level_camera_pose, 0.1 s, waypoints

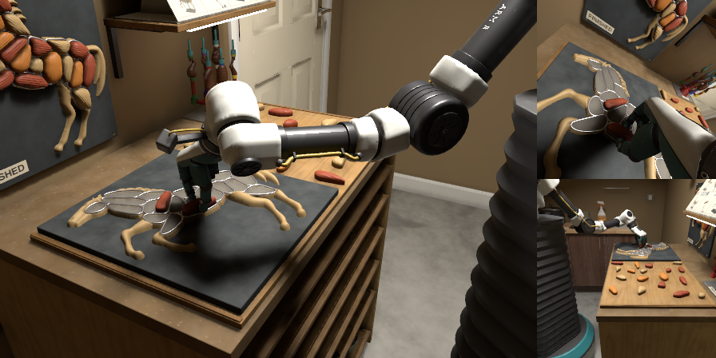R -133 419 696, 0 100 -1, -62 0 78, 11, tips 16 29 124, 15 65 125, 7 45 63, -10 43 56, -22 42 51. Base. Camera 471, -1 47 88, 100 1 0
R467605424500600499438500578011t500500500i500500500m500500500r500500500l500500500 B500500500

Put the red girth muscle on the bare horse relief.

R467605424500600500438500578016t500495500i500504500r500499500l501499501
